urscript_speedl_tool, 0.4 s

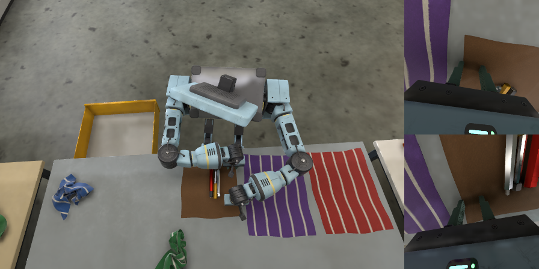R 106 1187 390, 0 100 0, -100 0 0, 34. L 108 1187 196, 1 100 0, -100 1 -1, 36. Base. Camera 2000, -4 89 45, 100 5 0

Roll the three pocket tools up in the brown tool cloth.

speedl(in_tool([0.000, 0.010, 0.000, -0.01, -0.01, 0.00]), a=5) # right
rq_move(200) # right
speedl(in_tool([-0.001, 0.006, 0.001, 0.00, 0.00, 0.00]), a=5) # left
rq_move(195) # left
set_base([0.000, 0.000, 0.000])
